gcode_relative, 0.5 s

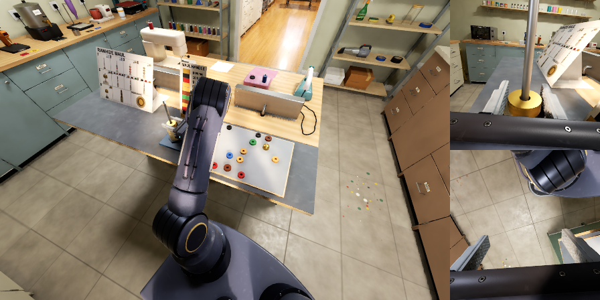R 179 -279 350, 0 0 -100, 0 100 0, 110. L 367 609 120, -16 99 0, 99 16 -1, 48. Camera 34 44 653, 51 36 -78, 57 -82 0

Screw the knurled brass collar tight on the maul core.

T2 G91 G1 X1.0 Y0.1 Z-0.6 A0.0 B0.2 C-3.0 S32.8
